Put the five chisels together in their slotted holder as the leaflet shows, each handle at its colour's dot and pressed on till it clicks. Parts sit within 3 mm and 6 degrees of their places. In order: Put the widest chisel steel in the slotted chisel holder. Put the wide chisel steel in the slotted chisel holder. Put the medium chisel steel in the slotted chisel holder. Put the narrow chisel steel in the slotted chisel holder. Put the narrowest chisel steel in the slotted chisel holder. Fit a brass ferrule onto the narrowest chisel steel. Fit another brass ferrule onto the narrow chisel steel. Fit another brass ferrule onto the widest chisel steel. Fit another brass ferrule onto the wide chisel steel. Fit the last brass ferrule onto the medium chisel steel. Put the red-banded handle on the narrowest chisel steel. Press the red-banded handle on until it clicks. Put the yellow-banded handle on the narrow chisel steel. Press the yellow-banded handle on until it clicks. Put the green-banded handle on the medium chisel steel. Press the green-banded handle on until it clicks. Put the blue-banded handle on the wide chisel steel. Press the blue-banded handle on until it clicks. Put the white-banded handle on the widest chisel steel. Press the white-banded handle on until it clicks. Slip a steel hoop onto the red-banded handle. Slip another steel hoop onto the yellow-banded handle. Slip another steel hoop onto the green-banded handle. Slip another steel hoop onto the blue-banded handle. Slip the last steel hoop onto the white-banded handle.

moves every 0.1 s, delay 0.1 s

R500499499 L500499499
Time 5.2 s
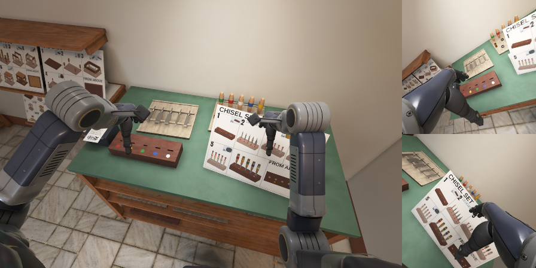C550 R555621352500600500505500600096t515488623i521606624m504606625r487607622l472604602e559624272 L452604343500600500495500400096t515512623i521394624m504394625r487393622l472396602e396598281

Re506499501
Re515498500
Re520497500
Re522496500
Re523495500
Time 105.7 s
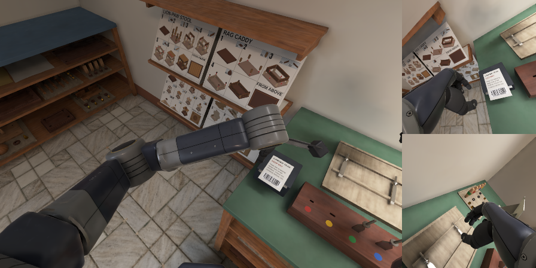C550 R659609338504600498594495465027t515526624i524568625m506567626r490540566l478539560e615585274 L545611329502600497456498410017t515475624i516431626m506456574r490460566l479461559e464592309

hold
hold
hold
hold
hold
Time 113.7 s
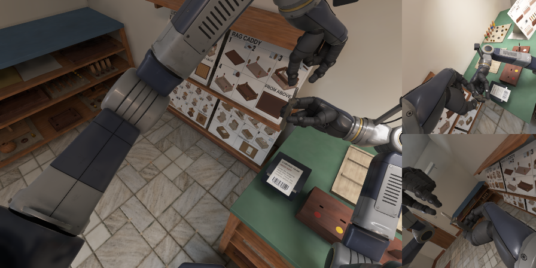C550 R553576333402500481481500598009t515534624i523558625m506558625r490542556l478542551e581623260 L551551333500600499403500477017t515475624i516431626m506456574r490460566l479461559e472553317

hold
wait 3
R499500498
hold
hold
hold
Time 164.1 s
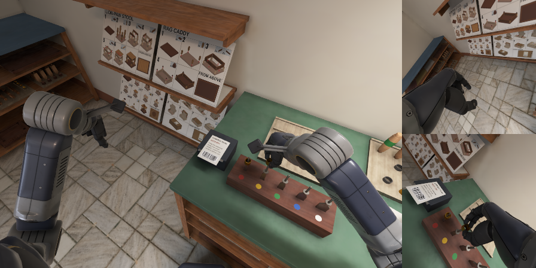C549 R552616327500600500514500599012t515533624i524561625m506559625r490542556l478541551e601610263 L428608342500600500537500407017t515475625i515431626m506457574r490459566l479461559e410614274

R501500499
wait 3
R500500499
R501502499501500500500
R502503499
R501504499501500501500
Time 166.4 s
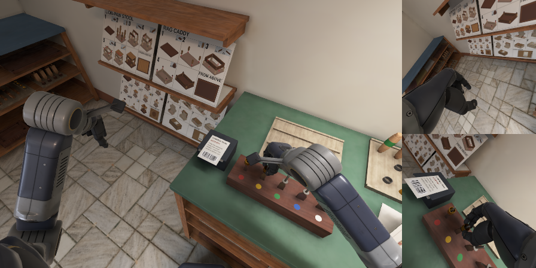C549 R553627327499600502514499599013t516532624i524562625m506559625r490543556l478541551e599614252 L428608342500600500537500407017t515475625i515431626m506457574r490459566l479461559e410614274

R501502499t500497500i500503500m500503500
Rt500496500i500504500m500504500
R499498499t500494500i500505500m500508500r500498504l500500503
R499490499i500503500l500499503
R500480500t499497500r500498507l501498506
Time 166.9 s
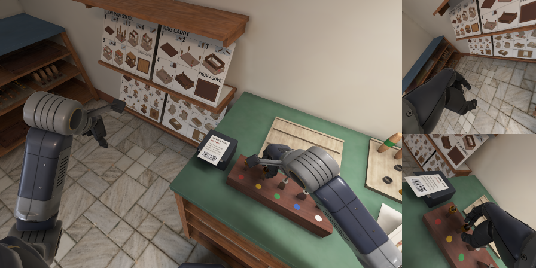C549 R552627326499600502514499599026t516526624i524568625m506566625r490542558l478541552e598615250 L428608342500600500537500407017t515475625i515431626m506457574r490459566l479461559e410614274

R501472504l500499504
R501468509r500500504l500500503
R501472521r500500502l500500502
R501479532r500500502e505477537
R501487530r500500502
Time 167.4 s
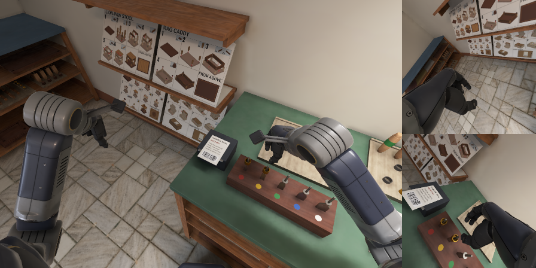C549 R553613334499600502514499599029t515524624i524568625m506569625r490540564l478540558e601609265 L428608342500600500537500407017t515475625i515431626m506457574r490459566l479461559e410614274

R501493520l501500501
R501497509
hold
Rl500499501
hold
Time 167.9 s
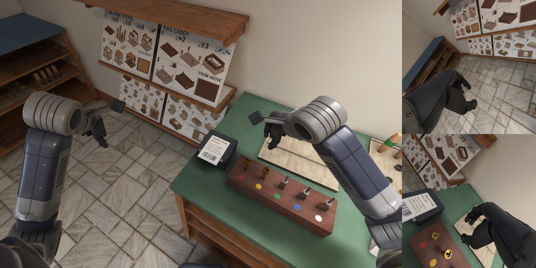C549 R553610341499600502514499599029t515524624i524568625m506569625r490541566l479540559e601603274 L428608342500600500537500407017t515475625i515431626m506457574r490459566l479461559e410614274

R500499499
R500494499e501494501 L500495499e500494501
R500486499e501486500 L500486499e500486501
R500480499e500480500 L500480499e500480501
R500479498e500479500 L500479499e500479500
R500483498e500483499 L500483499e500482500
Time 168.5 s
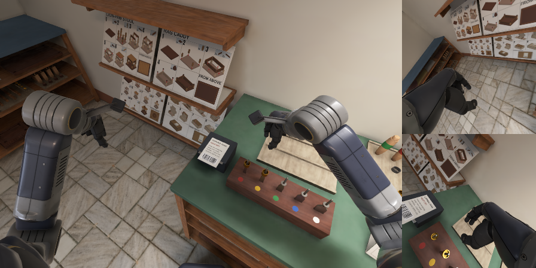C550 R553610341499600502514498599029t515524624i524568625m506569625r490540566l479539560e602603274 L428608342500600500537500407017t515475625i515431626m506457574r490459566l479461559e410614274

R500491499e499491499 L500491499e501490500
hold
L500499499
hold
hold
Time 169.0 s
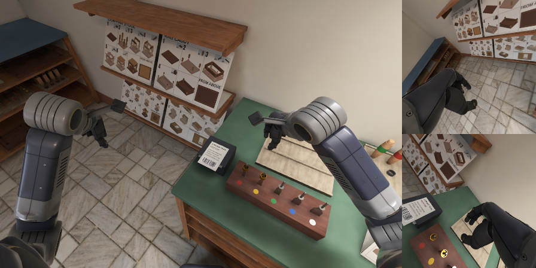C549 R553611341499600502514499599029t515524624i524568625m506569625r490540566l479539560e601603273 L428608342500600500537500407017t515475625i515431626m506457574r490459566l479461559e410614274

hold
B498498501
B494494505
L501499498 B488488511
B481481516
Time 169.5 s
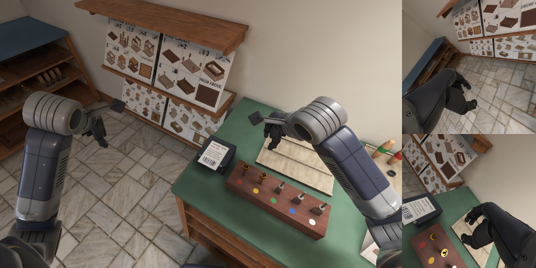C550 R553610341499600501514499599029t515524624i524568625m506569625r490540566l479539560e602603273 L429608342500600500537500407017t515475625i515431626m506457574r490459566l479461559e410614274

B476475520
B471470525
B467466529
R501500500 B463462532
B460458535
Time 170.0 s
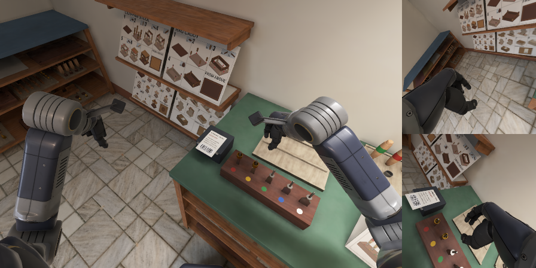C550 R553610341499600502514499599029t515524624i524568625m506569625r490540566l479539560e600603274 L429608342500600500537500407017t515475625i515431626m506457574r490459566l479461559e409614277

B457455538
B455452540
B453450541
B452450542
B453450542
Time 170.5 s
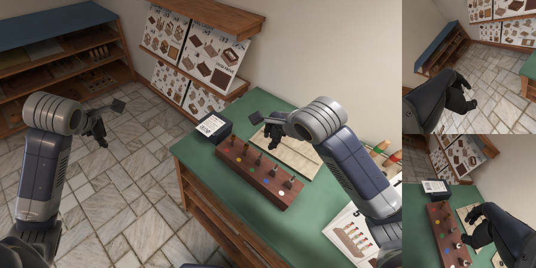C549 R553610341499600502514498599029t515524624i524568625m506569625r490540566l479539560e600603275 L429608342500600500537500407017t515475625i515431626m506457574r490459566l479461559e408614278

B454450542
B454451541
B456454539
B459457536
B462460533
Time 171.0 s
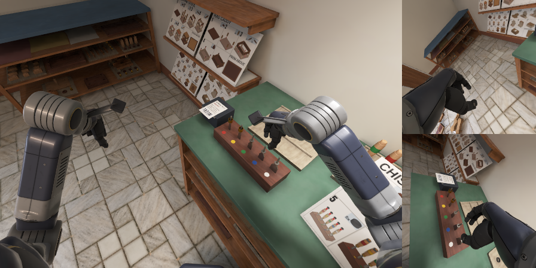C549 R553610342499600502514498599029t515524624i524568625m506569625r490540566l479539560e600603275 L428608343500600500537500407017t515475625i515431626m506457574r490459566l479461559e408614278

B465464530
B470469527
B475474522
B480480517
B485486513
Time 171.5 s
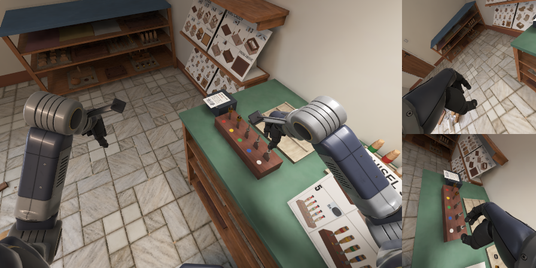C549 R553610342499600502514498599029t515524624i524568625m506569625r490540566l479539560e600603275 L428608343500600500537500407017t515475625i515431626m506457574r490459566l479461559e408614276

B491491508
hold
hold
hold
hold
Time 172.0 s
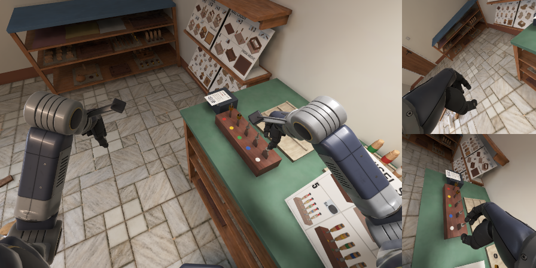C549 R553611342499600502514499599029t515524624i524568625m506569625r490540566l479539560e601603273 L428608343500600500537500407017t515475625i515431626m506457574r490459566l479461559e410614274

hold
hold
hold
hold
R500498500
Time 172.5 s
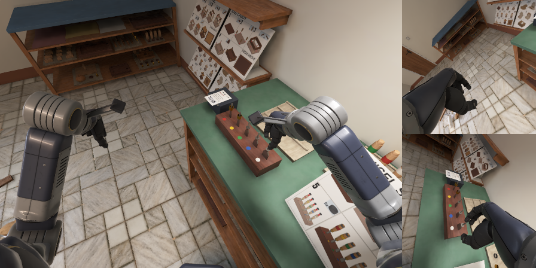C549 R553610341499600502514498599029t515524624i524568625m506569625r490540566l479539560e601603274 L428608342500600500537500407017t515475625i515431626m506457574r490459566l479461559e410614274

R501491503497498498500
R504484508494495496500
R512480518491492494500
R521478527489490493500
R530479530488488494500
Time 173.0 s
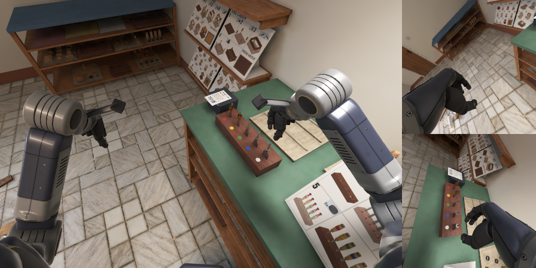C549 R558603347506599491506509599029t515524624i524568625m506569625r490540566l479539560e603595281 L428608342500600500537500407017t515475625i515431626m506457574r490459566l479461559e410614274

R538483528488488495500
R545486521489488496500
R549489514491488498500e511475501
R552492506493488499500 L500499498
R553494500494488500500
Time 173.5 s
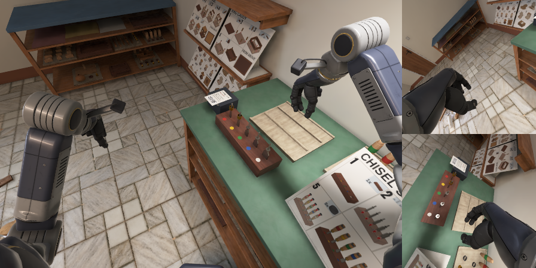C550 R581595358517595473484530594029t515524624i524568625m506569625r490540566l479539560e607578288 L428608342500600500537500407017t515475625i515431626m506457574r490459566l479461559e410614273

R554496494496489501500
R553497489498489502500
R551499483499489504500e515496480
R550501479501489505500e515499478
R549503476503489506500e514502476
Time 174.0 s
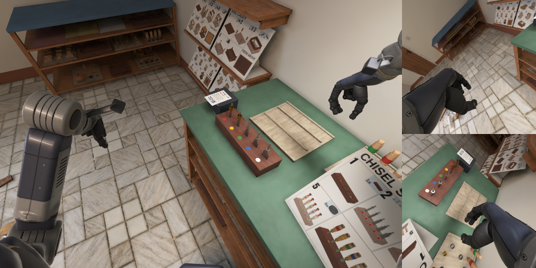C550 R610594353519594471463534587029t515524624i524568625m506569625r490540566l479539560e614574280 L428608342500600500537500407017t515475625i515431626m506457574r490459566l479461559e410614273

R547505473505489507500
R546507469507489508500
R543509467508489509500
R539510466510490509500
R535511466511491508500
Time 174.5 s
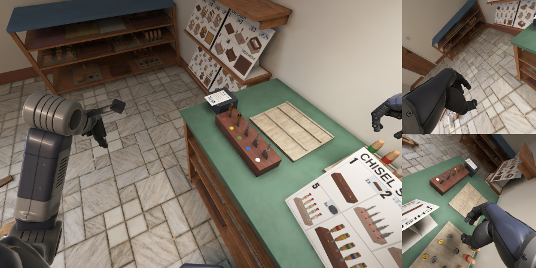C549 R635599338508599486442516580029t515524624i524568625m506569625r490540566l479539560e620577266 L428608342500600500537500407017t515475625i515431626m506457574r490459566l479461559e409614274

R525510473510493507500
R515507482507495505500
R506503491
R501500497
hold
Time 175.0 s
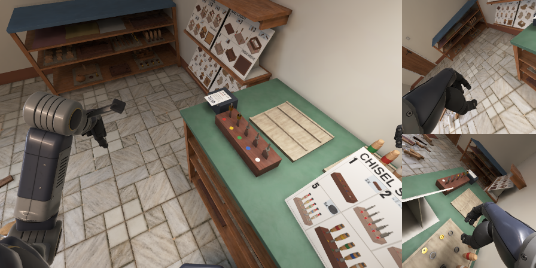C549 R645603328499600500434500575029t515524624i524568625m506569625r490540566l479539560e621582257 L428608342500600500537500407017t515475625i515431626m506457574r490459566l479461559e409614274

hold
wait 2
R498499499
R498498499
hold
hold
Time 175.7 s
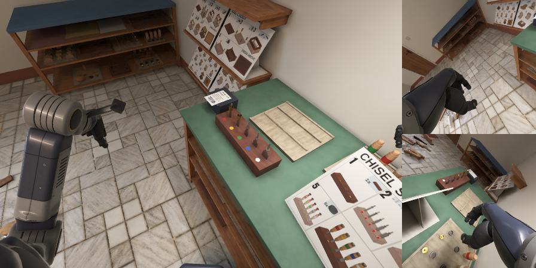C549 R645603328500600499434500575029t515524624i524568625m506569625r490540566l479539560e621582257 L428608342500600500537500407017t515475625i515431626m506457574r490459566l479461559e409614274

hold
Re503495494
Re507488488
Re508483485
Re508480486
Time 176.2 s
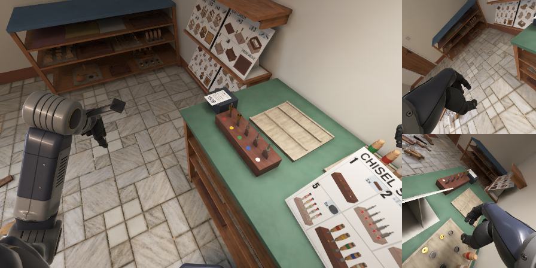C549 R645602328500600499434501575029t515524624i524568625m506569625r490540566l479539560e623579254 L428608342500600500537500407017t515475625i515431626m506457574r490459566l479461559e409614274

Re507479486
R498499499501500500500e507478488
R498499499e505478488
Re505475492
Re503476493
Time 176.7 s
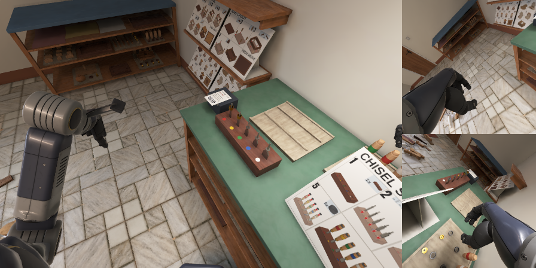C549 R644602328500600500434500575029t515524624i524568625m506569625r490540566l479539560e627567247 L428608342500600500537500407017t515475625i515431626m506457574r490459566l479461559e409614274

Re502476495
Re501474498 Le500500500
Re500473499
Re499473501
Re498474503
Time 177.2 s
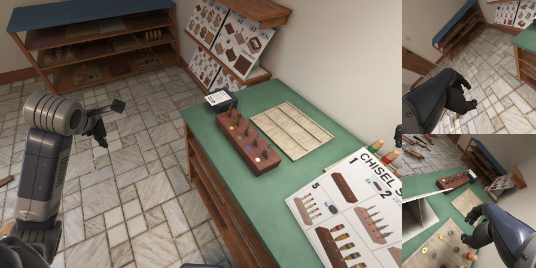C549 R644603328500600500434500575029t515524624i524568625m506569625r490540566l479539560e628553244 L428608342500600500537500407017t515475625i515431626m506457574r490459566l479461559e409614274

Re497475505
Re496476507
Re495477508
R499499499e496484507
hold
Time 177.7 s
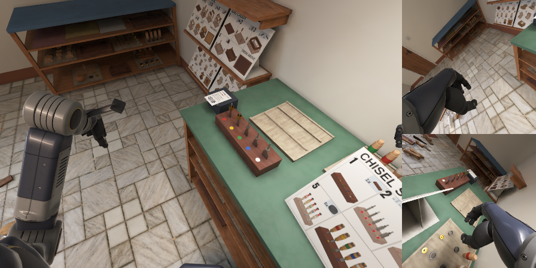C549 R645602328500600500434500575029t515524624i524568625m506569625r490540566l479539560e626539246 L428608342500600500537500407017t515475625i515431626m506457574r490459566l479461559e409614274

hold
hold
R499509498
R499520498e505520499
R499531499e507534498
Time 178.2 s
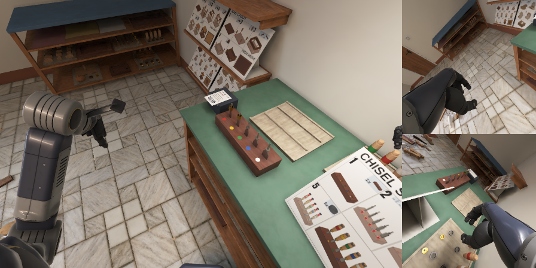C549 R645605328500600500434500575029t515524624i524568625m506569625r490540566l479539560e626538247 L428608342500600500537500407017t515475625i515431626m506457574r490459566l479461559e409614274

R499539499e506539499
R499544499
R499545498
R498545498
R499545499e498526509
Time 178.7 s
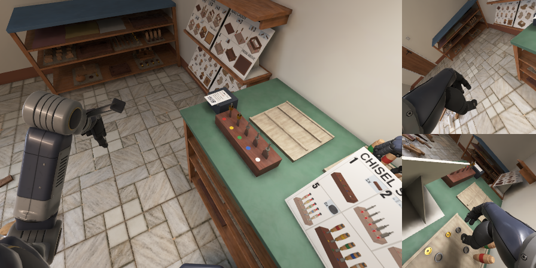C549 R644628328500600500434500575029t515524624i524568625m506569625r490540566l479539560e628556246 L428608342500600500537500407017t515475625i515431626m506457574r490459566l479461559e409614274

R499544499e497525511
R499541499e496524511
R498531499
R499520499
R499509499
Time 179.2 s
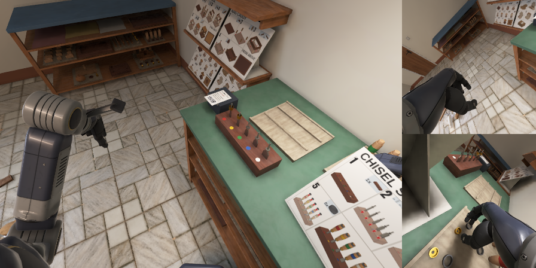C549 R644650327500600500434500575029t515524624i524568625m506569625r490540566l479539560e626570250 L428608342500600500537500407017t515475625i515431626m506457574r490459566l479461559e409614274

hold
hold
R499505499
R499512499
R499517500500499500500
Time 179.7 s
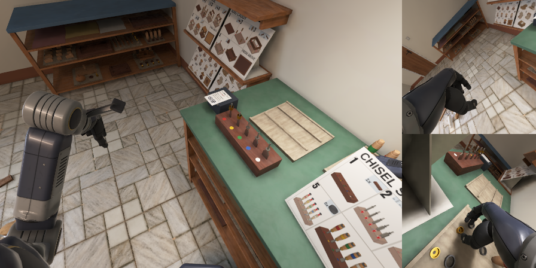C549 R644653328500600500434500575029t515524624i524568625m506569625r490540566l479539560e625572251 L428608342500600500537500407017t515475625i515431626m506457574r490459566l479461559e409614274

R499519500
R498516499
R499511499
R499505499
hold
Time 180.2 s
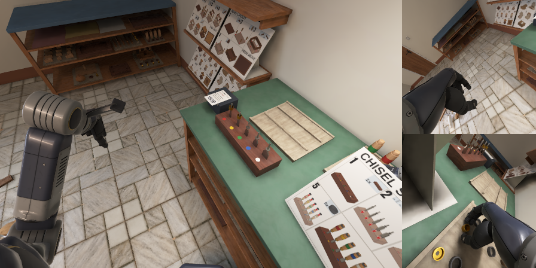C549 R644662328500600500433500574029t515524624i524568625m506569625r490540566l479539560e623579255 L428608342500600500537500407017t515475625i515431626m506457574r490459566l479461559e409614274

hold
Rt500504500i500496500m500496500
Rt500505500
Rt500505500i500496500m500496500
Rt500505500i500495500m500496500
Rt500501500i500499500m500499500
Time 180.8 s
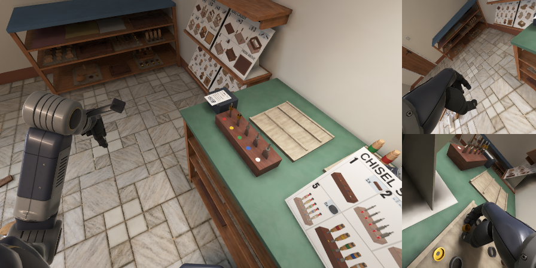C549 R644662328500600500433500574021t515529624i524564625m506565625r490540566l479539560e623579255 L428608342500600500537500407017t515475625i515431626m506457574r490459566l479461559e409614274

Rt500506498i500497499m500497499r500500499l500501499
Rt500502500i500499500m500499500r500499500
Rt501507498i499496499m500497499r500500499l501500499
Rt501512496i499493498m500494498r500500497l501500497
Rt502514496i499493498
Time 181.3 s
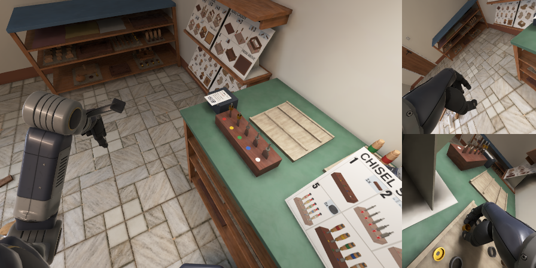C549 R644662328500600500433500574014t515532624i524562625m506562625r490540566l479539559e623579255 L428608342500600500537500407017t515475625i515431626m506457574r490459566l479461559e409614274

Ri499493498m499494498r500500497
Rr500500497l501500498
R499497499t501512496m499493497l501501498
R499487499i499492498r500500497l500500498e504490499
R499475500l500500498e506482494
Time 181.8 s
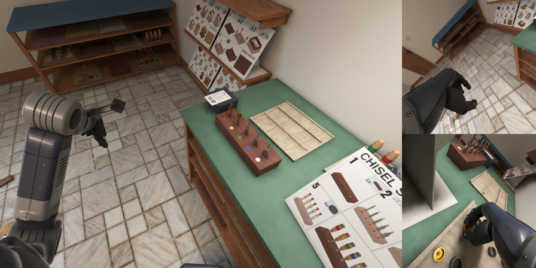C549 R644662328500600500433500574012t515534624i524561625m506561625r490540561l479540555e623579255 L428608342500600500537500407017t515475625i515431626m506457574r490459566l479461559e409614274

R496465501499499501500r500501497l500500498e507479496
R492461503497497502500e505478501
R479463511495494504500e502479514
R466467518493492506500r500501498l500501499e498482524
R458471520493491506500e496484525
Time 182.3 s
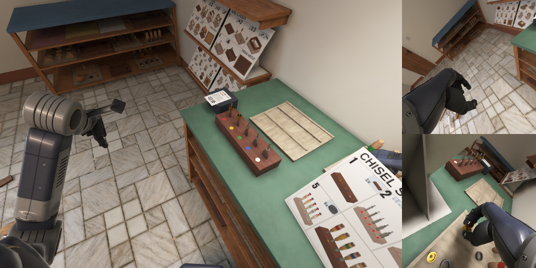C549 R640644330497600496430501571011t515534624i524560625m505561624r490541558l479540552e626567255 L428608342500600500537500407017t515475625i515431626m506457574r490459566l479461559e409614274

R455474520494492505500e495486522
R453477518496493504500r499502499l500501499e495488516
R452478516498493503500e496489515
R451481515499494502500e496490513
R450484515501496501500e497489510
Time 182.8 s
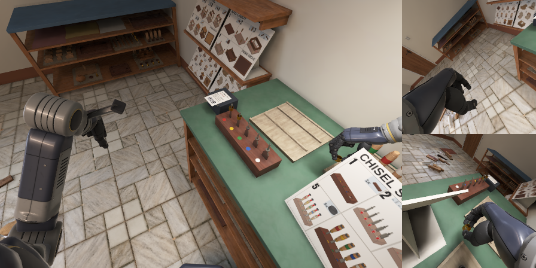C549 R615631341490598485420501560011t515534624i524560625m505561624r490543556l478542551e624560265 L428608342500600500537500407017t515475625i515431626m506457574r490459566l479461559e410615273

R449486514503497499500e497487508
R447488512504497498500e497490507
R447491511505498497500e496491509
R447495511507499497500e495489510
R447498510508500496500
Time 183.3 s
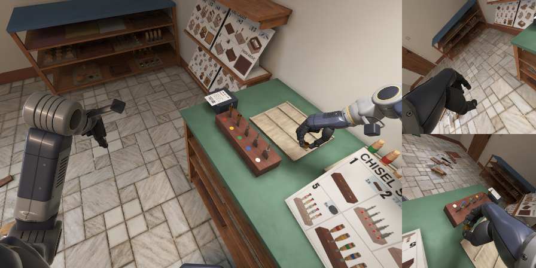C549 R587624349494599489416501554011t515534624i524560625m505561624r490543556l478542551e622553269 L428608342500600500537500407017t515475625i515431626m506457574r490459566l479461559e409614274

R449502509508501495500
R460504507506501497500e491493516
R473504505
R487502503
R496501500
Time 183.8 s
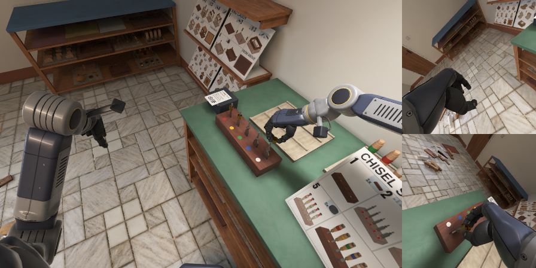C550 R564625355500600500416500555011t515534624i524560625m505561624r490543556l478542551e618548277 L428608342500600500537500407017t515475625i515431626m506457574r490459566l479461559e410614274

hold
hold
hold
hold
hold
R501500500
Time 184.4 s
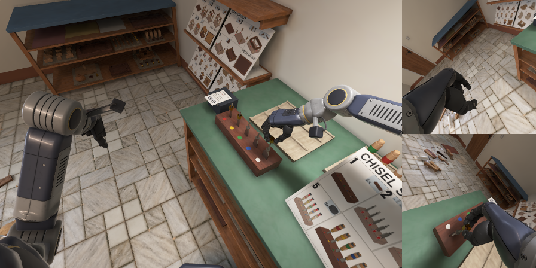C550 R563626355499600500416500555011t515534624i524560625m505561624r490543556l478542551e618548277 L428608342500600500537500407017t515475625i515431626m506457574r490459566l479461559e409614274

hold
R500499499t500512496i498493497m501494498
hold
hold
R500500499
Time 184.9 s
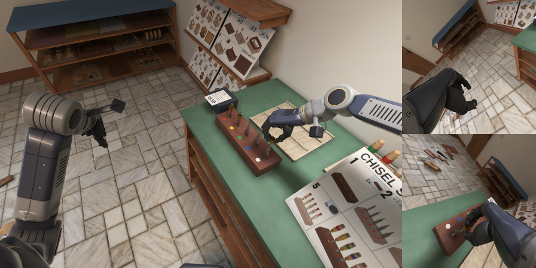C550 R563626355499600500416500555012t514534624i524560625m506561625r490543556l478542551e618548277 L428608342500600500537500407017t515475625i515431626m506457574r490459566l479461559e409614274

R501502498501500500500
R501504498
R501505498
R500505499
R499505499
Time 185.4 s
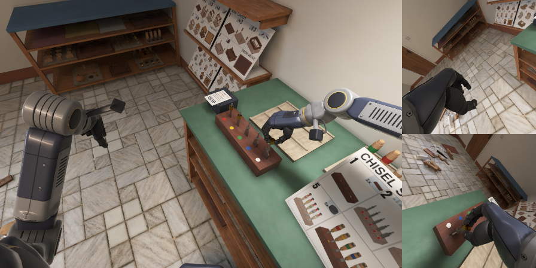C550 R564628355499600501416499555012t514534624i524560625m507562625r490543556l478542551e618550277 L428608342500600500537500407017t515475625i515431626m506457574r490459566l479461559e409614274

R499504499
R500504499
R500505499
R500505499
R500503499
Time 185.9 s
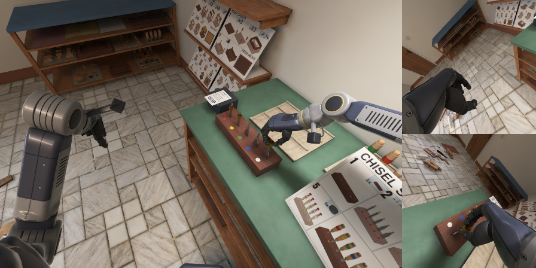C550 R564631355499600501416499555012t514534624i524560625m507562625r490543556l478542551e618552277 L428608342500600500537500407017t515475625i515431626m506457574r490459566l479461559e409614274

R500501499
hold
hold
R499506499t502512496
R499513498t502509497i499495498m500495498e498507504
R499514498t501503499i500498499m500498499e498508504
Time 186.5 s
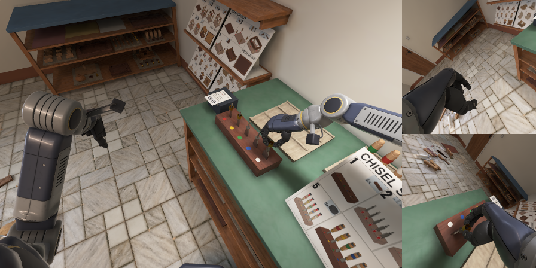C549 R564633355499600501416499555012t514534624i524560625m507562625r490543556l478542551e618553278 L428608342500600500537500407017t515475625i515431626m506457574r490459566l479461559e410614274

R499512499t500499500i500501500m500501500e499507504
R500507499t499498500i500502500m500503500
R500502499t500497500i500503500m500504500
Rt500496500i500504500m500504500
R500497499t500495500i500506500m500504500r500498504l500498504
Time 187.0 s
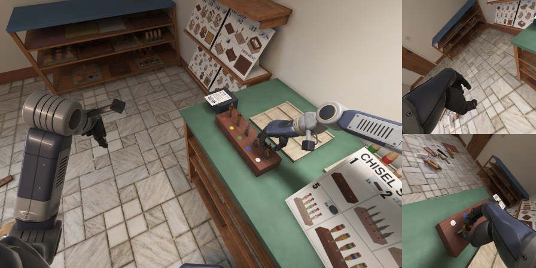C550 R564638355499600501416499555017t514531624i524562625m507564625r490543556l478542551e618556278 L428608342500600500537500407017t515475625i515431626m506457574r490459566l479461559e410614274

R500488499t500495500r500499504l500499503
R500478499i500503501r500498507l501498506
R503472498498501500500r500499504l501500503
R509473496496502500500r500500503l500500503e500482498
R525482493491504500500t501500501r500500502l500500502e501486496
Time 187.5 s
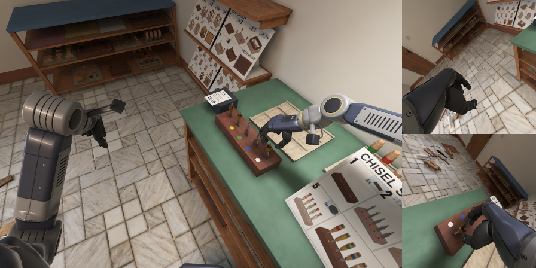C550 R564630355499600500417500556028t514525624i524569625m507568625r490541562l478540557e618552277 L428608342500600500537500407017t515475625i515431626m506457574r490459566l479461559e409614274

R539492490487507500500r500500502e502493495
R547500488486508500500r500500502e503498493
R550503486487508499500r500500502l501500501e503502495
R549505486489507498500e503503494
R549507485491507498500r500499501e503504495
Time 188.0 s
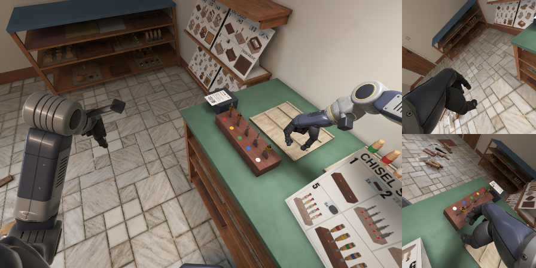C550 R585626348498598479424513564028t515525625i524568626m507568625r490541565l478540559e620548273 L428608342500600500537500407017t515475625i515431626m506457574r490459566l479461559e409614273

R548508485493508498500l500499501e503503494
R548508484495508497500e504504493
R548508484497507497500e505507489
R548509482499507497500e506508489
R547511481501507497500e506508487
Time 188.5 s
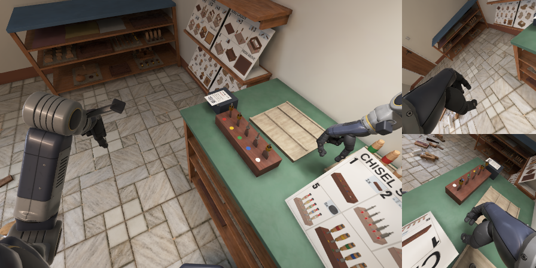C550 R612631340498594467435523572028t515525625i524568626m507568625r490540566l478539560e622550268 L428608342500600500537500407017t515475625i515431626m506457574r490459566l479461559e410614273

R546512480503507496500e506508482
R544513478505507496500e507509478
R542514475507508497500e508512473
R539516471509508498500e507515466
R535520467511507498500e506518462
